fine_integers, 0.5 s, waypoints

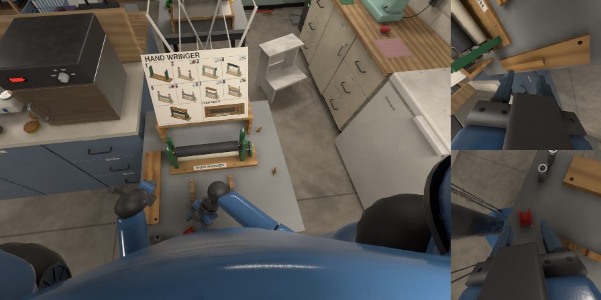R 230 100 67, -31 49 -82, 85 53 0, 60. L 369 262 154, 49 8 -87, -71 60 -35, 49. Base. Head -7 62. Camera 94 -8 930, 47 -6 -88, -12 -99 0
22986,10017,6703,-12426,-22543,-3935,5989,36905,26154,15402,-11940,23484,-2186,4932,0,0,0,-1201,10770

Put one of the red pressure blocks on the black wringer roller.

21223,12510,2517,-12335,-22666,-3951,5445,36901,26159,15402,-11941,23484,-2189,4932,-18,-8,0,-1192,10769
